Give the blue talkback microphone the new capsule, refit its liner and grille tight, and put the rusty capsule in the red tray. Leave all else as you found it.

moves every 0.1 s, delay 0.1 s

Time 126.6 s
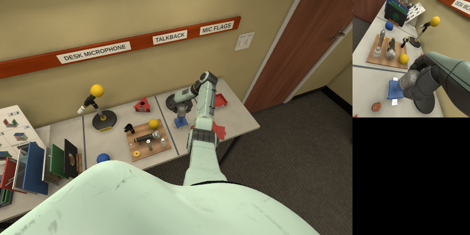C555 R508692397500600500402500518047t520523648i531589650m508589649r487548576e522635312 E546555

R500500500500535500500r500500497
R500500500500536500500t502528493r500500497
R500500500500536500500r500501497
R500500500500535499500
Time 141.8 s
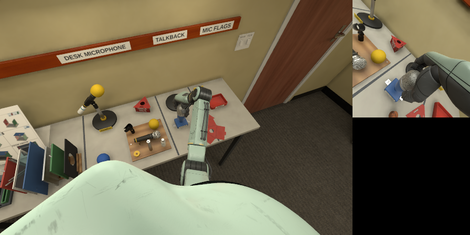C555 R508692397501600500437500578065t520514649i531597650m508598650r487548580e517650293 E546555

R500499500499464501500
R500499501499465501500
R500499500499467500500
R500499500500472500500
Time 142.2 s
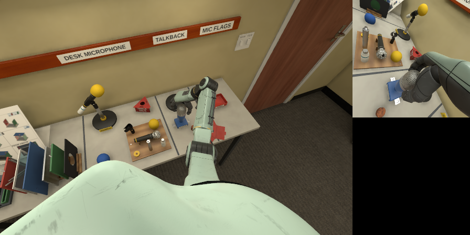C555 R508692397500600500404500527065t520514649i531597650m508598650r487548580e522636311 E546555

R500499500500477500500
R500500500499481500500
R500500500499482500500
R500499500500481500500
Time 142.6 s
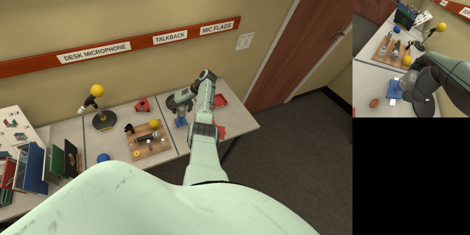C555 R508692397500600500400500492065t520514649i531597650m508598650r487548580e523623322 E546555

R500499500500485500500
R500499500500493500500
hold
hold
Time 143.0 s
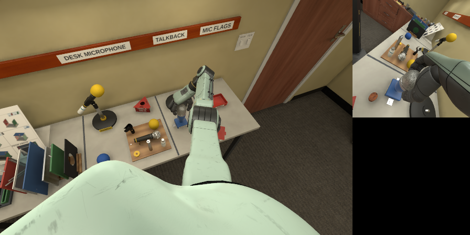C555 R508692397500600500403500475065t520514649i531597650m508598650r487548580e523616327 E546555

hold
R500500500500501500500t500502500i500499500m500498500
R500500500500502500500t500505500i500495500m500495500
Rt500505500m500495500
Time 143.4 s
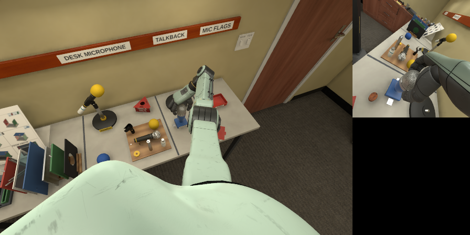C555 R508692397500600500403500475064t520514649i531597650m508598650r487548580e523616327 E546555

R500500499500501500500t500505500i500495500m500495500
R500500499500502500500t500504500i500495500m500495500
R500501500500503500500t500504500i500495500m501495500
R500501500500510500500t500499500i500495500m501495500
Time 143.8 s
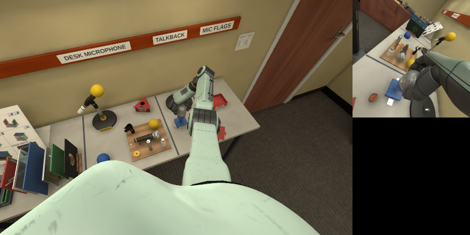C555 R508692397500600500403500478053t520520649i531591650m508591650r487548580e523618326 E546555

R501500500500517500500t500504499i499498499m500498499
R501500499500520500500t501516498i499494499m499494498r500500497
R501500500500521500500t502527495i498489498m499489496r500500496
R500500500500523500500t503528494i498487498m500487496
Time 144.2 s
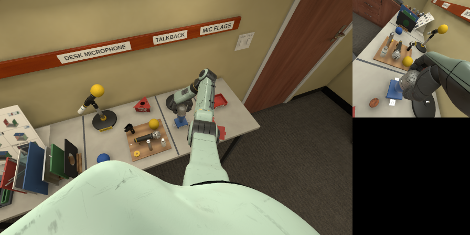C555 R508692397500600500400500504049t519521648i531589650m508589650r487549578e523631316 E546555

R500500500500527500500t503528493i498485497m500485495r500500497
R500500500500531500500m500485496r500500497
R500500500500534500500i498484497r500500497
R500500500501536500500r500501497
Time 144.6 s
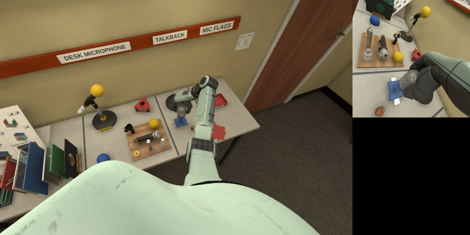C555 R508692397500600499411500546047t520523648i531589650m508589650r487549574e520644302 E546555

R500500500501536499500r500501497
R500500500500535499500
R500500500500534500500t501528494r500501497
R500500500500533500500
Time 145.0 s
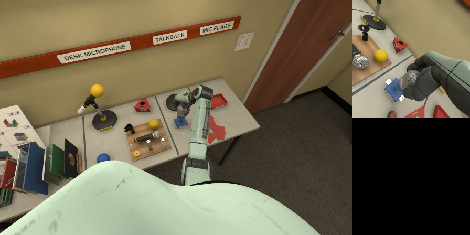C555 R508692397500600500449500586047t520522648i531589650m508588650r487550571e515653289 E546555

R500500500500533500500
R500500500500532499500i499485497r500501498
R500500500500532499500
R500500500500532500500
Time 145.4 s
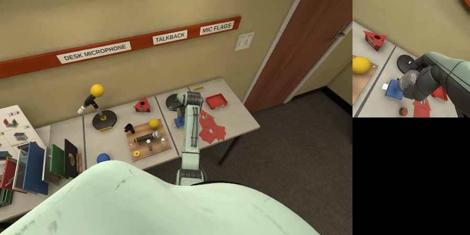C555 R508692397500600500497500600047t520522649i531588650m508588650r487551568e510656283 E546555

R500500500500532500500
R500500500500532499500
R500500500500532499500
R500500500500533500500
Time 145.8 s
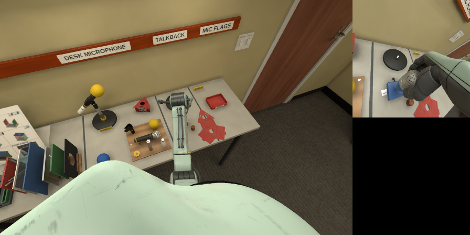C555 R508692397500600500539500592047t519522649i532588650m508588650r487551567e506656284 E546555

R500500500499534500500
R500500500499535500500
R500500500500536499500t503529493
R500500500499538499500
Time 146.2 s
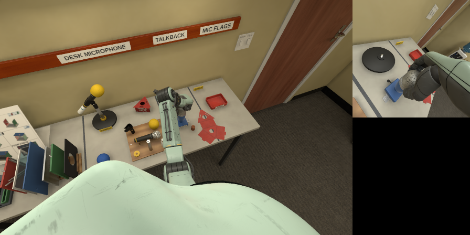C555 R508692397499600500580501560047t519522649i532588650m508588650r487551567e500651292 E546555

R500500500499538500500
R500500500499536500500
R500500500499534500500
R500500500500531500500
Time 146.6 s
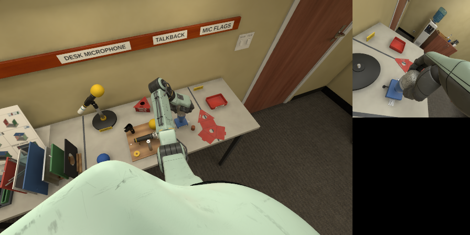C555 R508692397500600500600500506047t519522649i532588650m508588650r487551567e495640306 E546555

R500500500500524500500
R500500501499518501500t504529493
R500500501499516501500
R500500500500516500500
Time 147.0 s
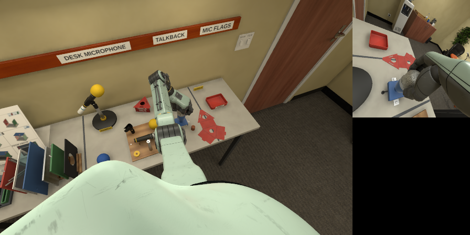C555 R508692397500600500594500465047t519522649i532588650m508588650r487551567e493625321 E546555

R500500501500517500500
R500500501500515501500
R500500500500509501500
hold
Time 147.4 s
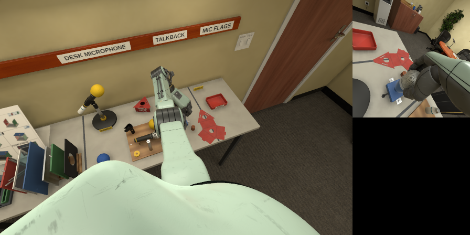C555 R508692397500600500583500444047t519522649i532588650m508588650r487551567e494614328 E546555

hold
Rt504522496i498489498m500489497
R500500500500499500500t501507499i499496499m500496499
R500500501500498500500t499500500i500501500m500501500
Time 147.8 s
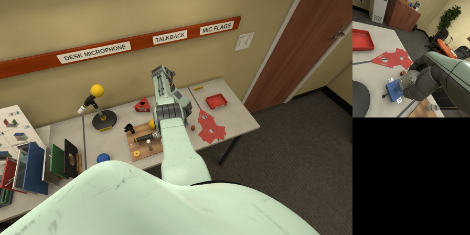C555 R508692397500600500582500443047t520522649i532588650m508588650r487551567e494614328 E546555

R500500501500498500500t499499500
R500500500500498500500m500501500
R501500500500497500500t500499500i500501500
R500500500500491500500t500497500i500503500m500503500
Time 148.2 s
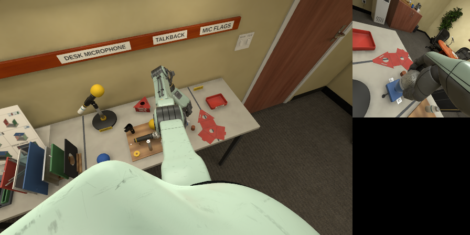C555 R508692397500600500584500446051t519520649i532590650m508590650r487551567e494617327 E546555

R500500500500485500500t500494500i500506500m500507500r500499504
R500501499500482500500t500494500i499507500m500509499r500497507
R500500499500481500500t501496500m500505500r500498509
R500500499500481500500t501499500i499502500m500501500r500499507
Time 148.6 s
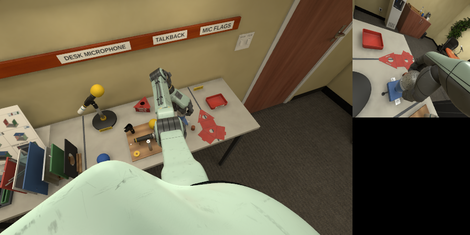C555 R508692397500600500593500463062t519515649i532595650m508597650r487550571e494626320 E546555

R500500500500477500500r500500505
R500501500500471500500r500500503
R500501499501467500500r500500502
R500500499501465500500
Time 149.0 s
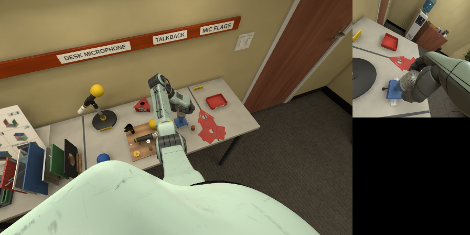C555 R508692397500600499600500500065t520514649i531598650m508598650r487549578e495638309 E546555

R501500499500463500500
R501500500500462500500
R500501500501463500500
R500501500501464501500
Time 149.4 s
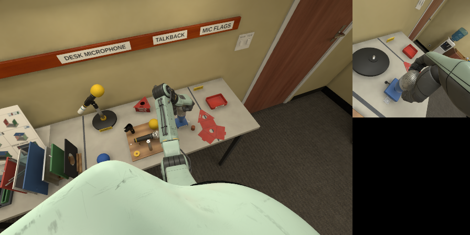C555 R508692397500600499584500554065t520514649i531598650m508598650r487549579e499650294 E546555

R500501500500465501500
R500500500500467501500
R500500500500468501500
R500501500500468501500
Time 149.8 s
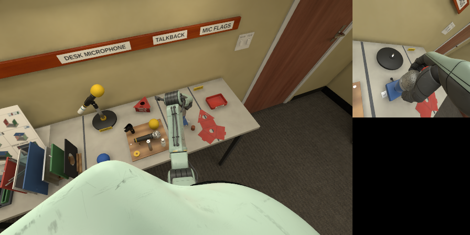C555 R508692397500600499544501590065t520514649i531598650m508598650r487549579e505655285 E546555

R500501500500468501500
R500500501500468501500
R500500501500469501500
R500500500500468501500
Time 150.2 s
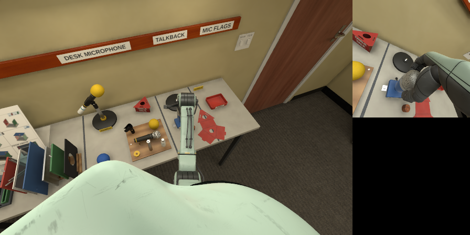C555 R508692397501600500490500599065t520514649i531598650m508598650r487549579e511655285 E546555

R500501500500467501500
R501501500499467501500
R501500500499467501500
R500500501499465501500
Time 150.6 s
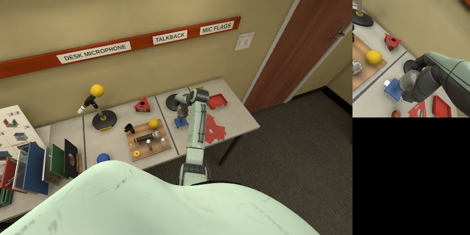C555 R508692397501600500448500585065t520514649i531598650m508598650r487549579e515652290 E546555

R500500500499464501500
R500499500499465501500
R500499500499465501500
R500499500499466501500
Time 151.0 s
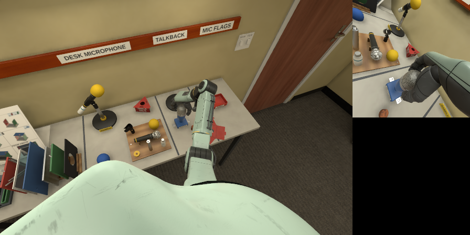C555 R508692397500600500411500546065t520514649i531598650m508598650r487549579e521643303 E546555

R500499500499472500500
R500499500500478500500
R500500500500481500500
R500500500499481500500
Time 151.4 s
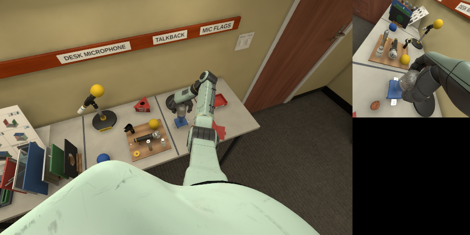C555 R508692397500600500400500500065t520514649i531598650m508598650r487549579e523627319 E546555

R500499500499481500500
R500499500500485500500
hold
hold
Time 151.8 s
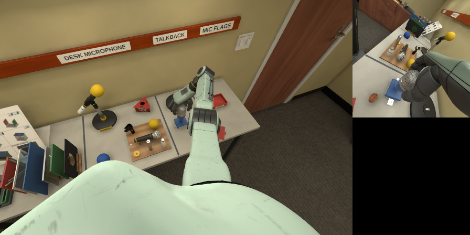C555 R508692397500600500403500476065t520514649i531598650m508598650r487549579e523617327 E546555

hold
R500499500500500500500
Rt500502500i500499500m500498500
Rt500505500i500495500m500495500
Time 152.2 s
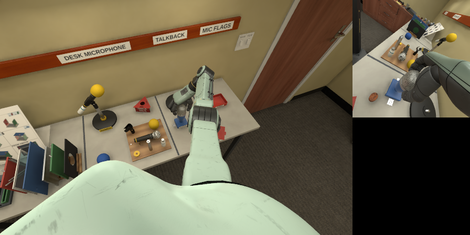C555 R508692397500600500403500475065t520514649i531598650m508598650r487549579e523616328 E546555

Rm500495500
R501500499501501500500t500505500i500495500m500495500
R501500499501502500500t500504500i500495500m500495500
R500500500500502500500t500504500i500495500m500495500
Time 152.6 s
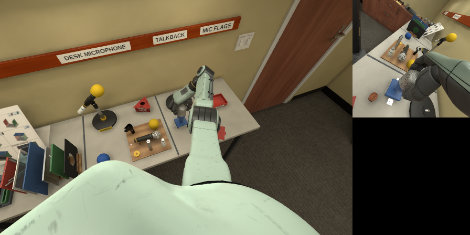C555 R508692397500600500403500476054t520519649i531592650m508592650r487549579e523618326 E546555

Rt500504500i500495500m500495500
R500500500500501500500t500512498i499495499m500494498r500500499
R500500500500503500500t502527494i499488498m500488496r500500497
R501500500500510500500t503541488i498481495m499482493r500500496
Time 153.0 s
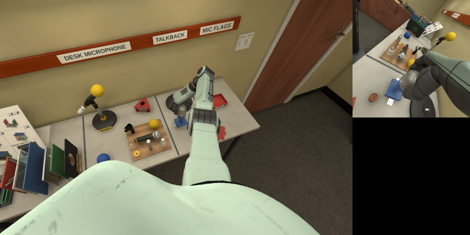C555 R508692397500600500402500478049t520521649i531589650m508589650r487549579e523619325 E546555

R500500500500518500500
R500499500500521500500t504540488i497479495m499479493r500500497
R500499500500522500500r500500497
R500500500500523500500r500500497
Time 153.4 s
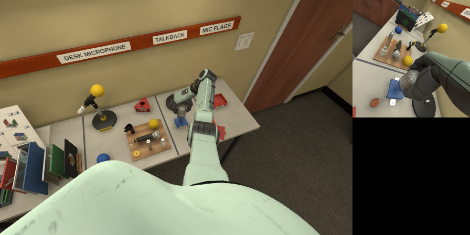C555 R508692397500600500400500505047t520523649i531589650m507588649r487549575e523632315 E546555

R500500500501528500500i498479495r500501497
R500500500501532500500t503541487r500501497
R500500500500534500500
R500500500500535500500r500501497
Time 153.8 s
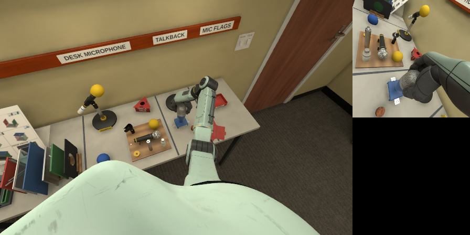C555 R508692397500600500409500542046t521523649i531588650m507588650r487550571e521642305 E546555

R500500500501536500500
R500500500501536500500
R500500500500534500500r500501499
R500500500500533500500
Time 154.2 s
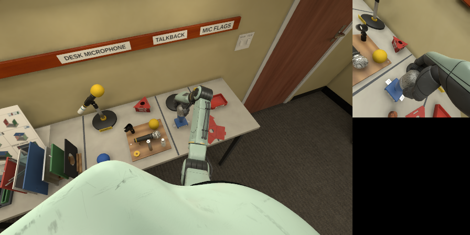C555 R508692397500600500451500587046t520523649i531588650m507588650r487551568e515653289 E546555

R500500500501532500500
R500500500501532500500
R500500500500532500500
R500500500500531500500
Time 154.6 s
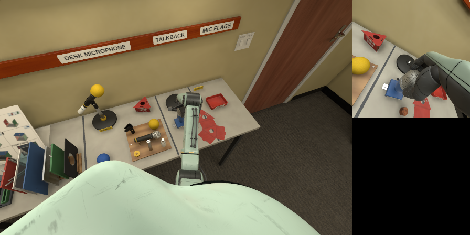C555 R508692397500600500493500600046t520523649i531588650m507588650r487551568e511656284 E546555

R500500500500532499500
R500500500500532499500
R500500500500532500500
R500500500500534500500
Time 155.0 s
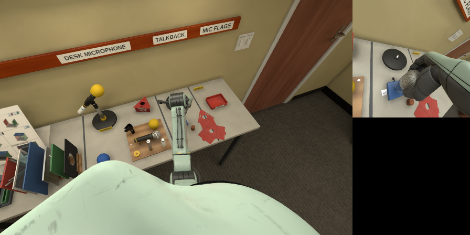C555 R508692397500600500547500588046t520523649i531588650m507588650r487551568e504655285 E546555

R500500500500535500500
R500500500500535500500
R500499500500530499500
R500499500499522499500
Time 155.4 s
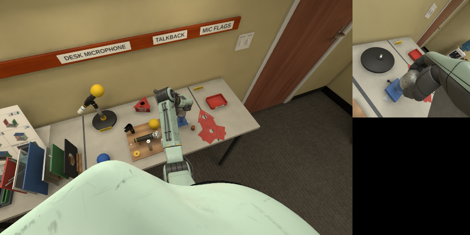C555 R508692397499600501582500557046t520523649i531588650m507588650r487551568e500651292 E546555

R501499500499517500500
R501499500500516500500
R501499499500516500500
R501499499500516500500
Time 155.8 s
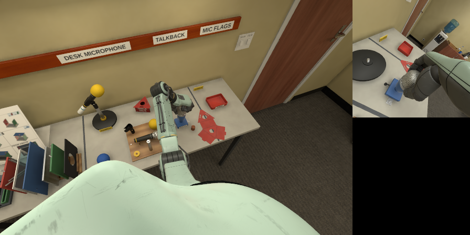C555 R508692397500600500596500528046t517523648i531588650m507589650r487551568e496645301 E546555

R501499499500516500500
R501499499500517500500
R501499499499517500500t508541487m500480493
R501499498499516500500
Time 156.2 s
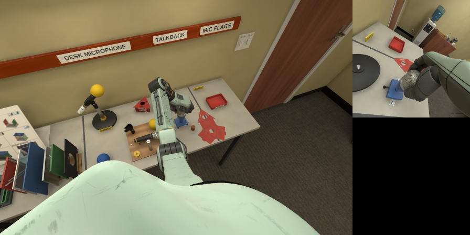C555 R508692397500600501600500504046t514523648i532587650m508589650r487551568e495639308 E546555

R501499497500517500500t513541487m499478493
R501499497500518500500t516541488
R501499496499518500500t520540488
R500499497499518501500t523541488i495481495
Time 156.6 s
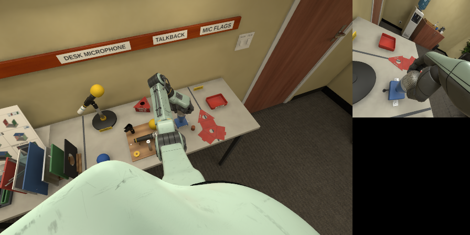C555 R508693397501600500598499481045t508524647i533586650m508589650r487551568e493632315 E546555

R500499500500515501500
R500499501500511501500t524541487i495479494m499480493
R500499501500509501500
R500499500500509501500t528541487
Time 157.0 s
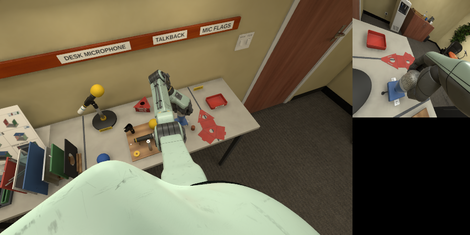C555 R508693397501600500594499466044t506524647i533586650m508588650r487551568e493627319 E546555

R500499500500509501500t530542487
R500500499500509501500
R500500499500508501500
R500500499500508500500
